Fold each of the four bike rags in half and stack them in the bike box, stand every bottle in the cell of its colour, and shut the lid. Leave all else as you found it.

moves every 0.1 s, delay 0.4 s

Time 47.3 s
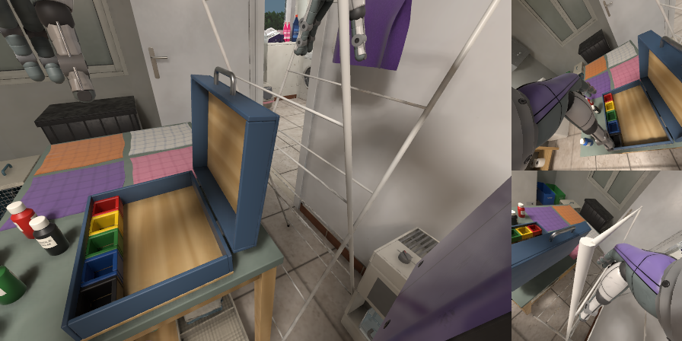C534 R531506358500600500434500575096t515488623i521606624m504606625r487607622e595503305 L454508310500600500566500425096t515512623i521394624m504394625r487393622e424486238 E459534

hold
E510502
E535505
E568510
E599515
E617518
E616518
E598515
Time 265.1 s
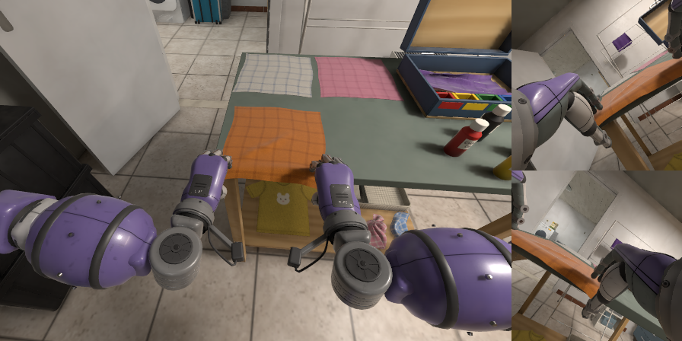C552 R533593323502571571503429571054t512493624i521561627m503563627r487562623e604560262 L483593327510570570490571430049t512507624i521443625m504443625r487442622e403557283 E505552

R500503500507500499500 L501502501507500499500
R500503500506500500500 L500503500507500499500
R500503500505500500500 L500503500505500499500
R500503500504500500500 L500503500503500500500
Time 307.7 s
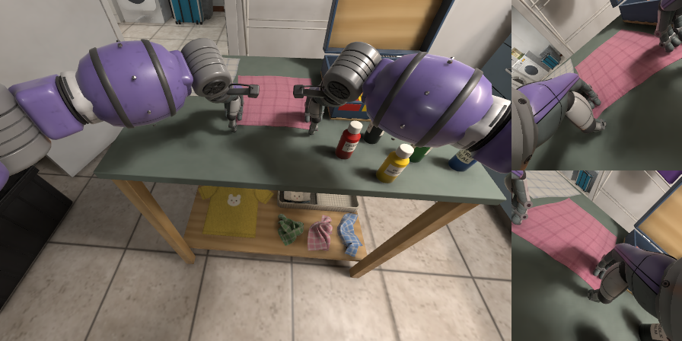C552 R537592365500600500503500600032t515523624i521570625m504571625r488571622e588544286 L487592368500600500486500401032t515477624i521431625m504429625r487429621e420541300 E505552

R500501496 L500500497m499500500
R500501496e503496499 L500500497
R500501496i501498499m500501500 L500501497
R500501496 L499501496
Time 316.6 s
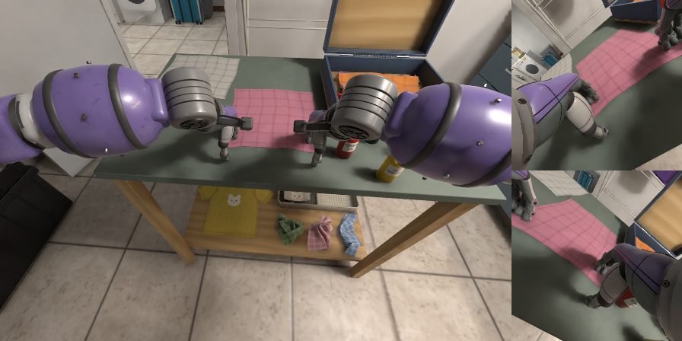C552 R534592341500600501503499600057t515511624i521583625m504583625r488583622e599545277 L484593345500600500486500401057t515489624i521417625m504417625r487417621e409542294 E505552

R499501494 L499501493
R499501494 L499501493m501502500
R499501494 L499501494
R500501493m500497499 L499501494m500502499
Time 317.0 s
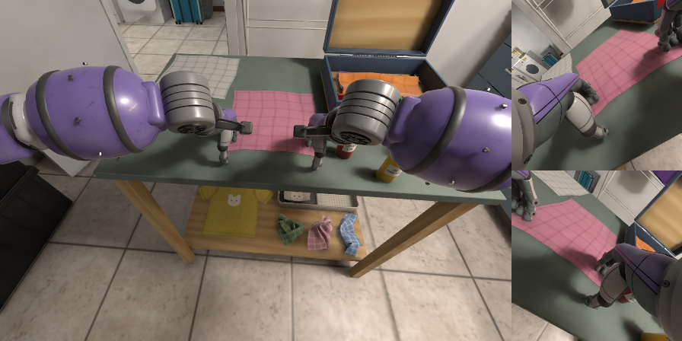C552 R534592339500600501503499600057t515511624i521583625m504583625r488583622e599546276 L484592343500600501486501401057t515489624i521417625m504417626r487417621e408541294 E505552

R500501493 L499501494
R500501494 L500501494
R499501494 L500501494
R499501494m500498500 L499500494
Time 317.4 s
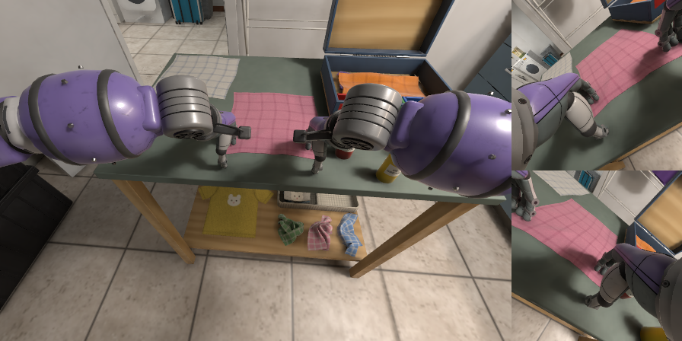C552 R533592336500600501503499600057t515511624i521583625m504583625r488583622e600546276 L483592340501600501486501401058t515489624i521417625m505417626r487417621e407541293 E505552

R499501493 L499500494
R499501493i499498500 L499500494
R499501494 L499500494
R500501494m500498500 L499500494
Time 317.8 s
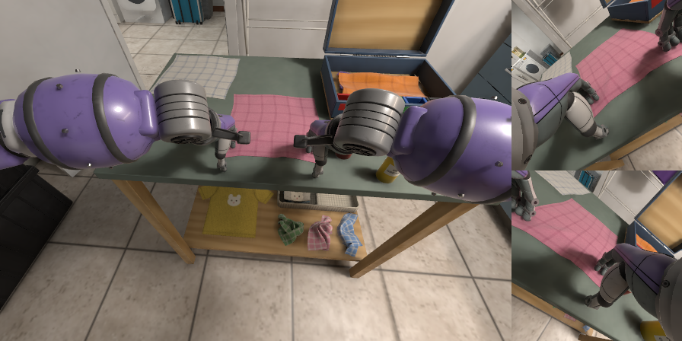C552 R533593334500600501503499600057t515511624i521584625m504582625r488583622e601546275 L483593338501600500486501401058t515489624i521417625m504417625r487417621e406541292 E505552

R500501493m500498501e502497499 L500501494m500501501
R500501494 L500501494
R500501496
Ri501500500 L500501498
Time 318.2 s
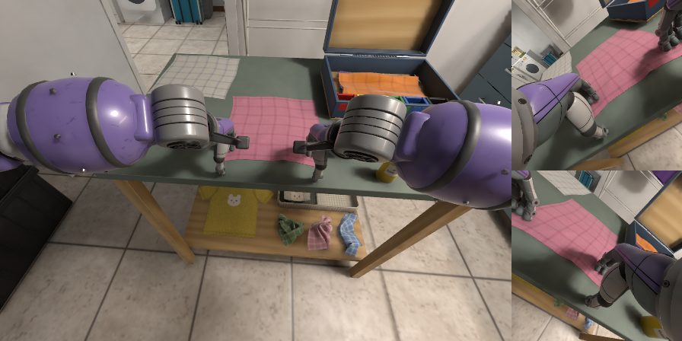C552 R533593331500600501503499600057t515511624i521583625m504582625r488583622e601547274 L483593335500600500486500401057t515489624i521417625m504418625r487417621e405542291 E505552

hold
hold
R499501497i500501500 L500501497m500504499
R499502495m500495499 L499501495
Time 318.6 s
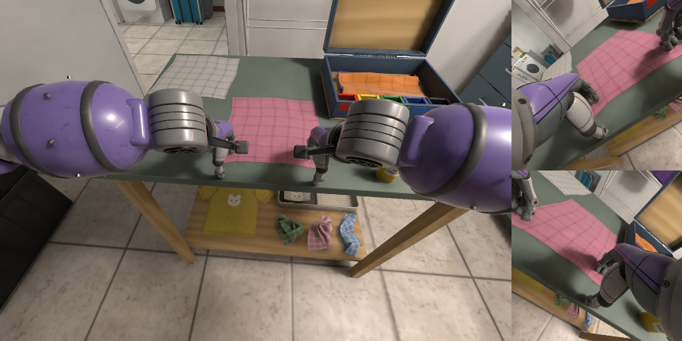C552 R533592329500600501503499600057t515511624i520582625m504584626r488583622e602546274 L483592333501600501486501401058t515489624i521417625m504416626r487417621e405542291 E505552

R499502493 L499501494
R499501493m501495499 L500501494
R500501494 L500501494
R500501494 L499500494
R499501494m500497500 L499500494
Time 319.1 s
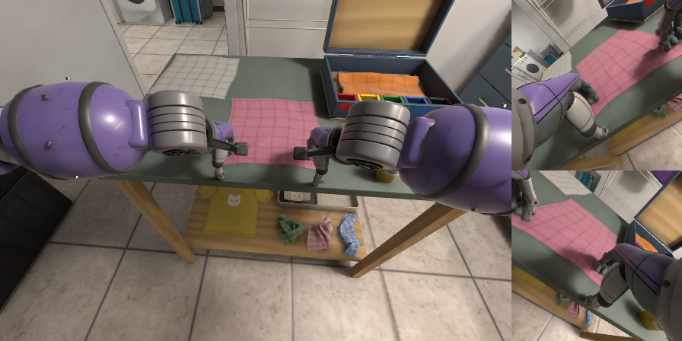C552 R533592328500600501503499600058t515511624i521583625m504584626r488583622e602546273 L482592332500600500486501401057t515489624i521417625m504417625r487417621e404542291 E505552

R499501494 L499501494
R499501494 L499501494m500501500
R500501494 L500500494
R500501493 L500500494
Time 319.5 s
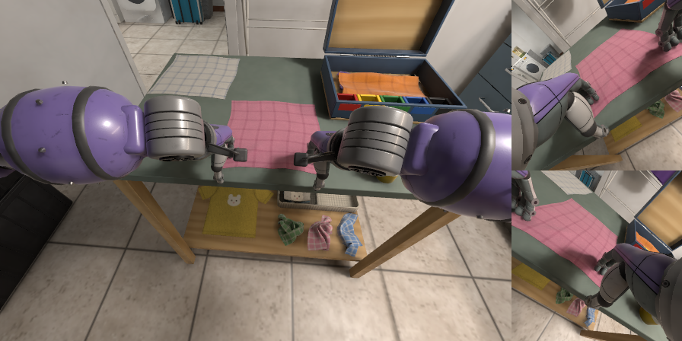C552 R532593325500600501503499600057t515511624i521583625m505582625r488583622e603546273 L482593329500600500486500401057t515489624i521417625m504418625r487417621e404542290 E505552

R500501494m500498500 L500501494
R499501494 L499501494m501501500
R499501494 L499500494e499496500
R499501493m499498500 L499500494
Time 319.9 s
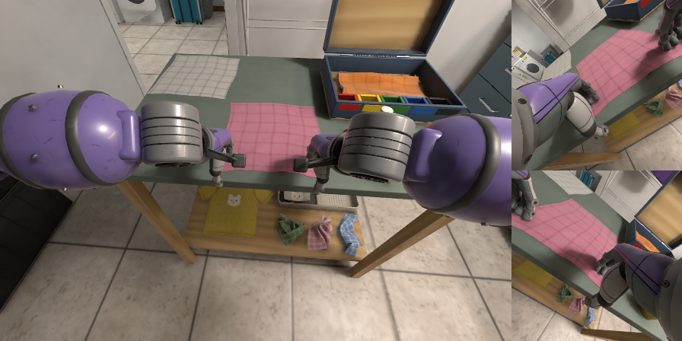C552 R532593323500600501503499600057t515511624i521583625m504582625r488583622e603547272 L482593327500600500486501401057t515489624i521417625m504418625r487417621e403543289 E505552

R499501493 L500501494
R499501494 L500501494
R500501494 L500500494m499502500
R500501494 L499500494
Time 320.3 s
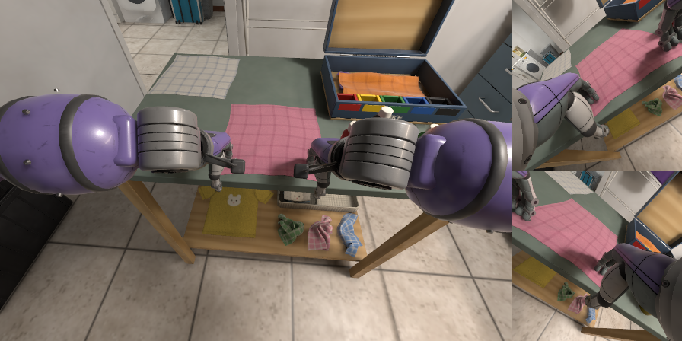C552 R532593320500600501503499600057t515511624i521583625m504583625r488583622e603547271 L482593325500600500486501401058t515489624i521417625m505417625r487417621e402542289 E505552

R499501494 L499501494
R499501494 L499501494
R499501493 L500501494
R500501493m501497500 L500501494m500502501
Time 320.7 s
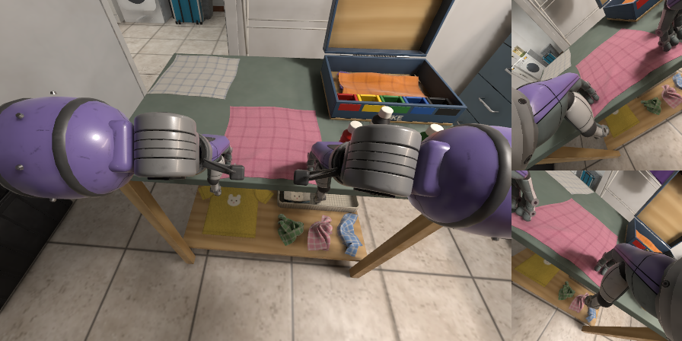C552 R532592318500600501503499600057t515511624i521583625m503583625r488583622e604548271 L481593322500600500486500401058t515489624i521417625m505417625r487417621e402542289 E505552

R500501494 L500500494
L499501496
hold
Lm501504499
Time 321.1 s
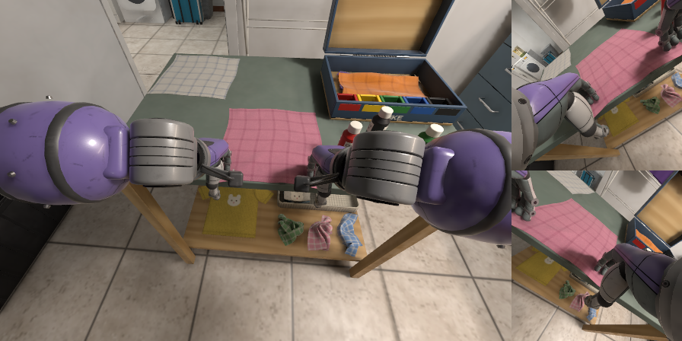C552 R531592315500600501503499600057t515511624i521583625m503583625r488583622e604548270 L481593320500600501486501401058t515489624i521417625m504417625r487417621e402542288 E505552

hold
Rt500503500i500497500m500496500r500497500 Lt500497500i500504500m500505499r500503500
Rt500509500i500491500m500491500r500492500 Lt500491501i500509501m500509500r500509500
Rt500512500i500488500m500488500r500488500 Lt500488501i500512501m500512500r500512500
Rt500510500i500490500m500488500r500495500 Lt500490500i500506500m500509500r500505500
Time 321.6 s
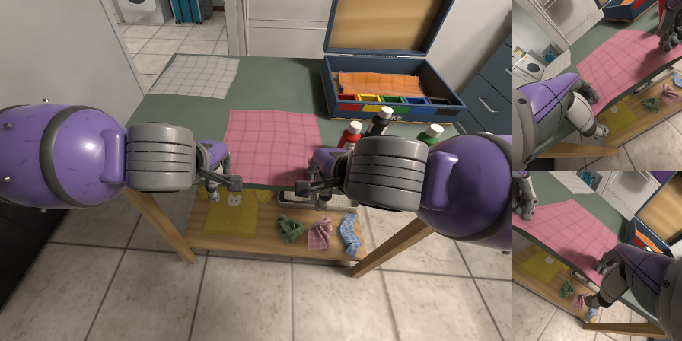C552 R531592314500600501503499600057t515511624i521583625m504583625r488583622e604548270 L481592318500600501486501401058t515489624i521417625m504416626r487417621e401543288 E505552

Rt500503500i500499500m500498500r500496500 Lt500496499m500503499r500504500
Rt500499500i500499500m500500499r500498500 Lt500499500i500504500m500503500
Rm500499499r500496500 Li500501500m500501500r500505500
Rt501506499i500495499m500496499r500495500 Lt500494499i500505499m500504499
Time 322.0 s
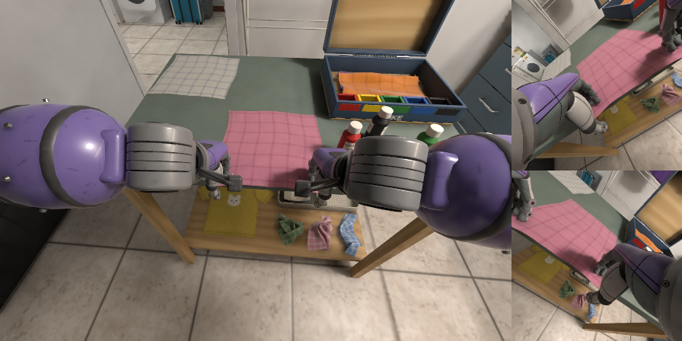C552 R531592314500600501503499600040t515520624i521574625m504577626r488574622e604548270 L481592318500600501486501401041t515480625i521426626m504423626r487426622e401543288 E505552

Rt500501500i500498500m500498500r500499500 Lt500498500i500503500m500503500r500501500
Rt500502500i500498500m500496500 Lt500498500m500501500r500501500
Rt500498501i500501501m500499501r500501500 Lt500493499i500504500m500503500r500501500
Rt500506499i500497499m500499500r500498500 Lt500501500i500501500m500505500r500499500
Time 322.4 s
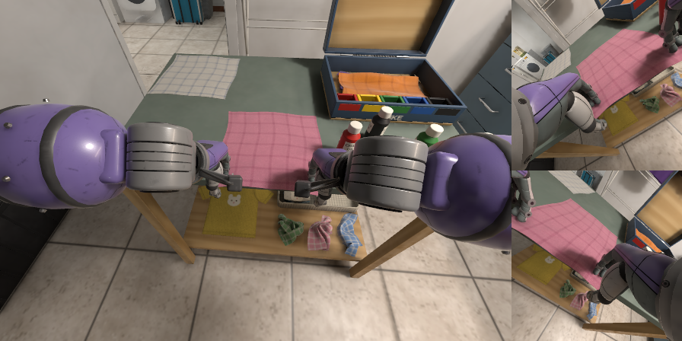C552 R531593314500600501503499600038t515521624i521572625m504576625r488571622e604548270 L481592318500600501486501401037t515478625i521427626m504424626r487430622e401543288 E505552

Rt500501500i500498500m500499500r500501500
Rt500503500i500497500r500498500 Lm500506500
Rt500506499i500495500m500497500r500497500
Rt500499500i500499500m500500501r500500499 Li500499500m500506499
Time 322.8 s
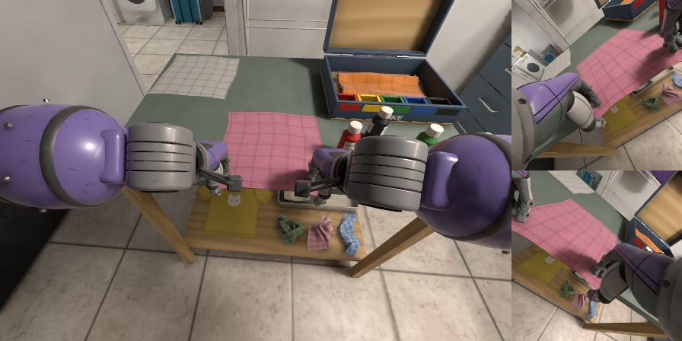C552 R531592314500600501503499600034t515523624i521571626m504573625r488570622e604548270 L481592318500600501486501401029t515472624i521430626m504425625r487432622e401543288 E505552

Rt500497500m500498500r500502500 Lm500506499
Rt500495501r500503500
Lm499505499
hold
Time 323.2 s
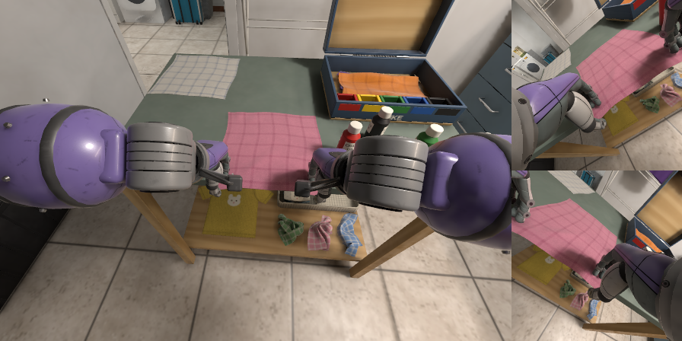C552 R531592314500600501503499600027t515529624i521570626m504571625r488567622e604548270 L481592318500600501486501401032t515476624i521431626m504428626r487430622e401543288 E505552

Rm500499500
Rm500499500 Lm500502499
Rm500499500 Lm500500499
Lm501497500
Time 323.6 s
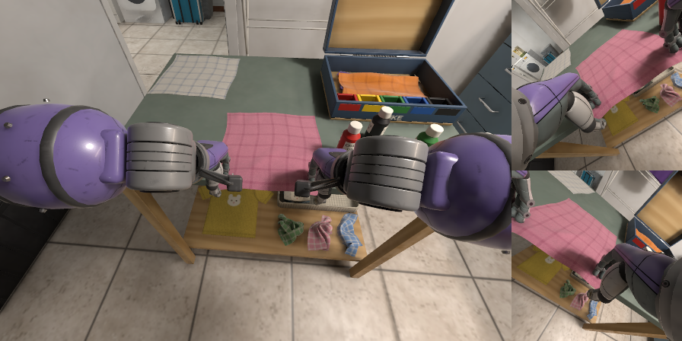C552 R531592314500600501503499600031t515524624i521570625m504571625r488570622e604548270 L481592318500600501486501401030t515476624i521430625m504431625r487430622e401543288 E505552

hold
Lm500497501
R500502499503500500500 L500502499503500500500
R500503498508500500500e502502496 L499502498508500500500
R500504497512500500500 L499503498512500499500
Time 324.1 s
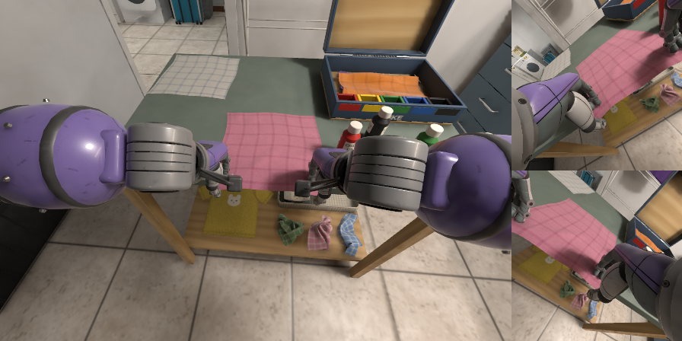C552 R531592314500600501503499600031t515524624i521570625m504570625r488570622e604548270 L481592318501600500486500401030t515476624i521430625m504432624r487430622e401543288 E505552

R500504497515500499500 L499504498515500498500
R500505497517500499500 L499505498517500498500i500501499
R500505497518500500500i499499500m500500501 L500505498518500497500i500501500
R500505498518500500500 L500505498519499497500e499515493
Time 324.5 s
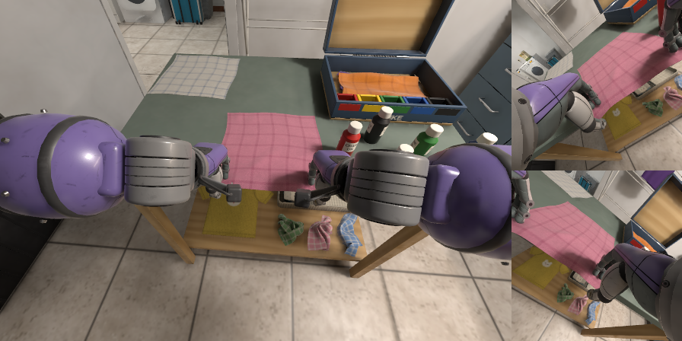C552 R531593314500600508503492600031t515524624i521570625m504570625r488570622e605549269 L481593318501600508486508401031t515476624i521429626m504430625r487430622e401544287 E505552

R500506499519500499500 L500505499519499497500m501498501
R500506499519500499500i500501500e499515490 L500506500519500498500i500499500
R500506499519500500500i501501500e498514491 L500506500519500498500i500499500
R500507501519500500500m500502501 L500506500519500497500
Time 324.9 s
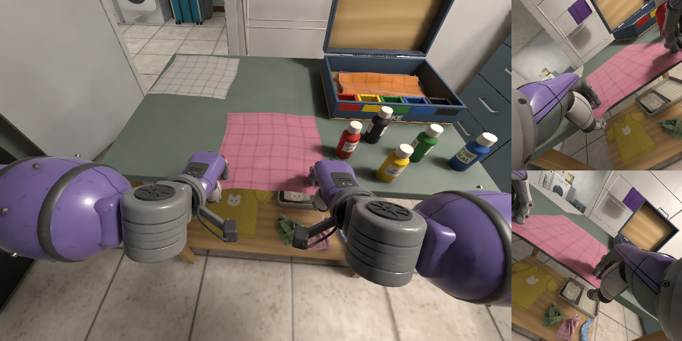C552 R531594313501594533503467594030t515524624i521569625m504569625r488570622e606554265 L481595318505594532487533406030t515476624i521431625m504431625r487430622e400550284 E505552

R500507501519500500500 L500506500518500497500
R500506501518500500500m500503501 L500505500518500498500
R500506501517500499500 L500505501517500498500m499499501
R500505501515500499500e494509498 L501504501514501498500m499500500e506509498
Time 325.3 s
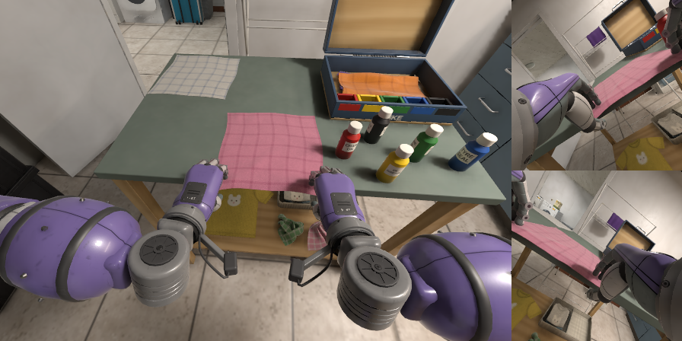C552 R531596313502582558503442582030t515524624i521570625m504568625r488570622e605560261 L481596318507582557489558419031t515476624i521430625m505430625r487430622e400557281 E505552

R500503500512500500500 L501503500512501498500
R500502501507500500500 L500502500507500499500
Rm500499499 L500501500m500501500
R500500500
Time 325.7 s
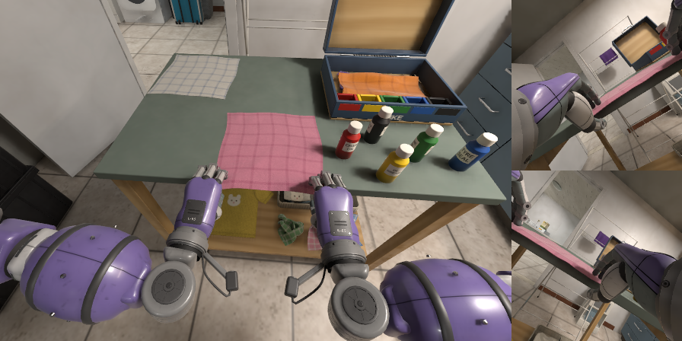C552 R531598314503564577502423564032t515524624i521570625m504571626r488570622e603567257 L481598319510564576491577436032t515476624i521430625m504429626r487430622e402564277 E505552

hold
Rt500503500i500497500m500497500r500497500 Lt500498500i500503500m500503500r501503500
Rt500505500i500495500m500495500r500495500 Lt500495500i500505500m500506500r501505500
Rt500505500i500495500r500495500 Li500505500r500505500
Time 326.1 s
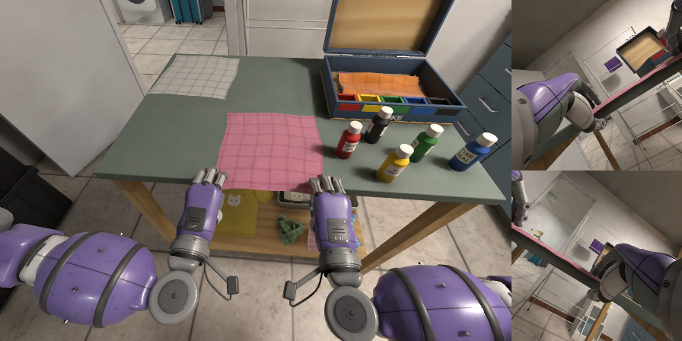C552 R531598315503557582502418557032t515524624i521570625m504571626r488570622e602569257 L481598319511557581492582443031t515476624i521430625m504430626r487430622e403566277 E505552

Rt500505500i500494500m500494500r500495500 Lt500496500i500506500m500507499r500505500
Rt500504500i500493500m500494500r500495500 Lt500496500i500507500m500508499r500505500
Rt500504500i500492499m500493499r500495500 Li500507499m500503499r500505500
Rt500504500i500496499m500497499r500495500 Lt500496500i500509499r500505500
Rt500504500r500495500 Lt500496500i500504499r500505500
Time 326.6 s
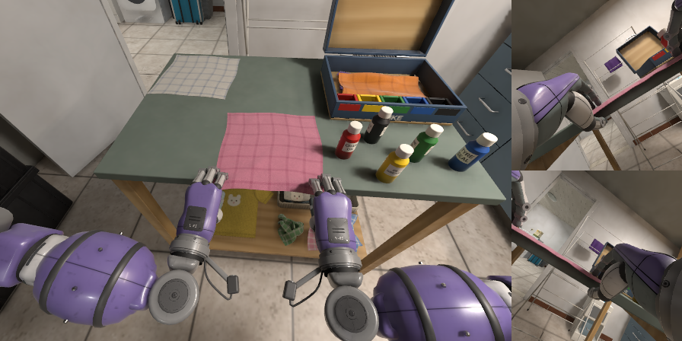C552 R531598315503557582502418557025t515528624i521568626m504568626r488566622e602569257 L481598319511557581492582443025t515472624i521432626m504432626r488434622e403566277 E505552

Rt500504500r500500499 Lt500496500r500501500
Rt500505500r500500499 Lt500496500r500500499
Rt500505500 Lt500496500r500500499
Rt500505500m500498499 Lt500496500
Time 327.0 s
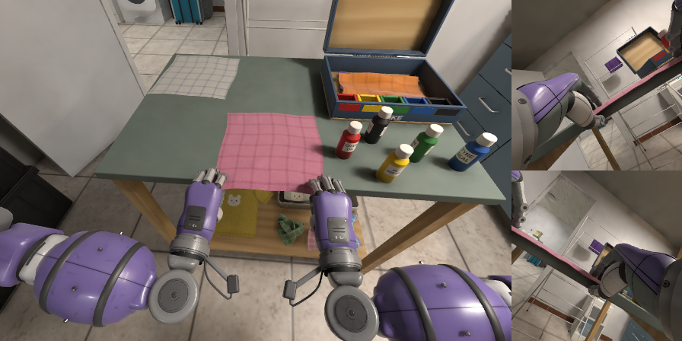C552 R531597315503557582502418557018t515533625i521566627m504566627r487561622e602569257 L481597319511557581492582444019t515468624i521435627m503434626r488439622e403566277 E505552

Rt500505500 Lt500496500
Rt499506500 Lt500496500
Rt499505500 Lt499496500
Lt499496500
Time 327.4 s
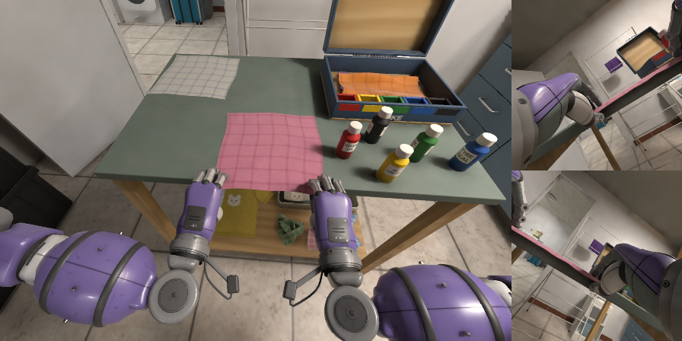C552 R531597315503557582502418557013t515538625i522567626m504566626r487561621e602569257 L481597319511557581492582444014t515463624i521434627m503434626r487439622e403566277 E505552

Rt500502499i499495499m500497499 Lt500495500
Rt501507497i499490498m500494498
Lt500497500
Lt500499499i499507498m501503499
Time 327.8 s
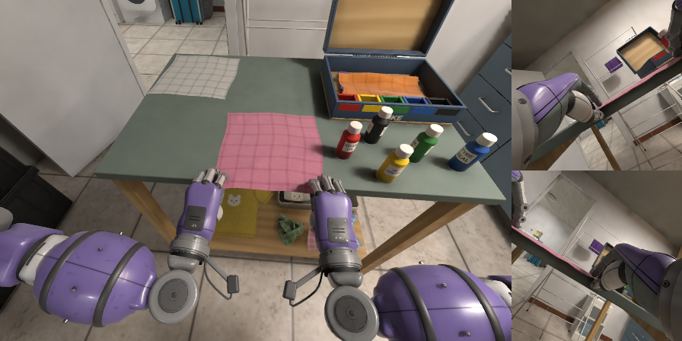C552 R531597315503557582502418557007t515544625i522567626m504567626r487561621e602569257 L481597319511557581492582444010t515459624i521434627m503434626r487439622e403566277 E505552

Rt501505499 Lt500495497i499509497m501504498
R500502501t501506498i500490497m500494498 L500502501t501494498i499511498m500506499
R500501502t501507497r500499500 L500500502m500506499
R500500503t501508497i500489497 L500500502i500510498
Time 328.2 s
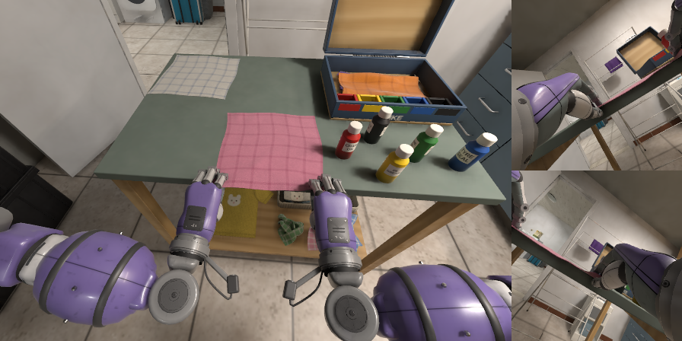C552 R531597315503557582502418557002t515548623i521566626m504566626r487561621e602569257 L481597319511557581492582444005t515454625i521434627m503434626r487439622e403566277 E505552

R500499503t501505498i499492498m500495499 L500500503t501494498
R500498502t501504499 L500499502
R500497501 L500498502
R500497501i500495499 L500497501
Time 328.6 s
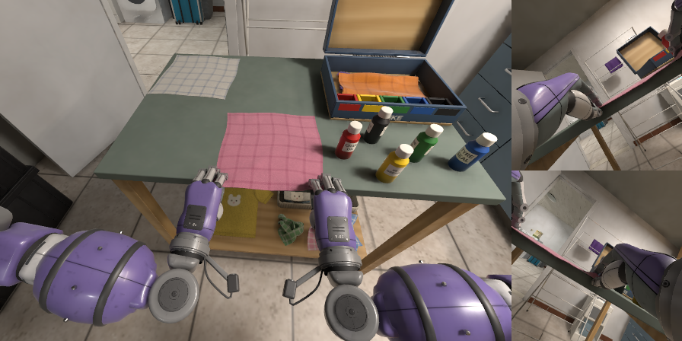C552 R531597315503557582502418557001t515549623i521564626m504565626r487561621e602569257 L481597319511557581492582443002t515453624i521436627m504436626r487440621e403566277 E505552

R500497500 L500496501
R500496500 L500496501
R500496500 L500496500
R500497500 L500496500
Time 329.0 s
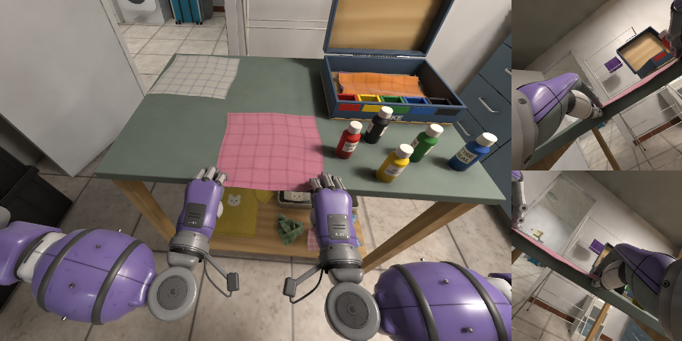C552 R531596315503557582502418557001t515546624i521561625m504563626r487560621e602568257 L481596320511558581492582443001t515455625i521439626m504439625r487440621e403565277 E505552

R500497500t501508497i500496499 L500497500t501492497r500501500
Rt501509497i500495498r500499500 Lt501491497i499506498
Rt501510496i500494498m501497499 Lt501490497m500501499
Rt501511496 Lt501489496i499507498m500502499r500501500
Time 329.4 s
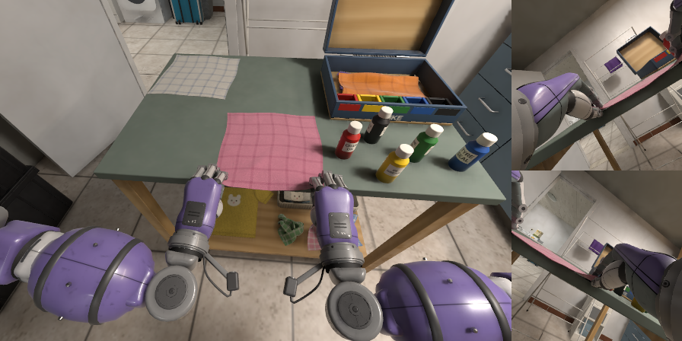C552 R531595315503557582502418557000t515546624i521560625m504562625r487560621e603568257 L481595320511558581492582443000t515455624i521441626m504440625r487440621e402565277 E505552

Rt501512496i499493498r500499500 Lt502488495i500508497
Rt501513495m500496498 L500500500t502488495i500509497r500502500
Rt501514494i499492497r500498500 Lt502487495i500510497m500502499
Rt501516494i500489497m500494498 Lt502486494m500502499r500502499
Rt502517493 Lt502484494i499511496r500502499
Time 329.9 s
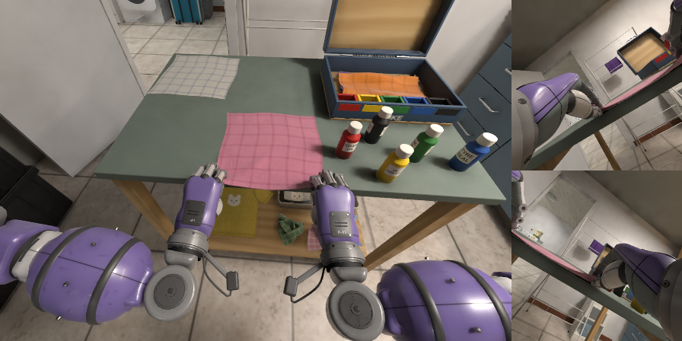C552 R531594315503557582502418557000t516548624i521561625m504562626r487559621e603567257 L481594320511558581492582443000t515453624i521440625m504440624r487441621e402564277 E505552

Rm500493498r500498499
Ri499489496
Rt501517493
Lt502485494i499513496m500504499
hold
R500497502 L500497502
R500491506498500500500 L500491506499500500500t502484494
R501485511496500500500 L501485512497500500500i500514496e498488507
R502479517494500500500e505483511 L501480518494500501500e497481510
R502475522492500501500e505478513 L502475522492500501500t502484493e496478511
